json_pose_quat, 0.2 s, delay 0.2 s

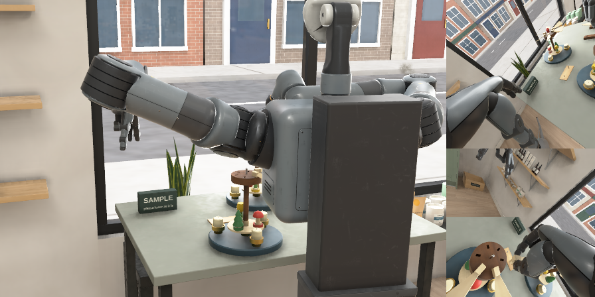R 469 78 271, 0 0 -100, 70 71 0, 0, tips 16 35 124, 25 59 125, 6 44 68, -13 41 61. L 457 439 312, 0 0 -100, -96 27 0, 96, tips 17 10 123, 29 -103 124, 6 -103 124, -13 -40 66. Base. Camera -1096 447 670, 96 -17 -24, -17 -98 1
{"right": {"position": [0.469, 0.078, 0.271], "rotation": [0.000, 0.381, 0.925, 0.001], "gripper": 0.000, "thumb": [0.016, 0.035, 0.124], "index": [0.025, 0.059, 0.125], "middle": [0.006, 0.044, 0.068], "ring": [-0.013, 0.041, 0.061]}, "left": {"position": [0.457, 0.439, 0.312], "rotation": [0.002, 0.605, -0.796, 0.002], "gripper": 0.096, "thumb": [0.017, 0.010, 0.123], "index": [0.029, -0.103, 0.124], "middle": [0.006, -0.103, 0.124], "ring": [-0.013, -0.040, 0.066]}, "base": [0.000, 0.000, 0.000]}

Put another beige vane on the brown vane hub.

{"right": {"position": [0.463, 0.096, 0.256], "rotation": [-0.001, 0.361, 0.932, 0.006], "thumb": [0.017, 0.039, 0.123], "index": [0.025, 0.054, 0.124]}, "left": {"ring": [-0.013, -0.041, 0.065]}}
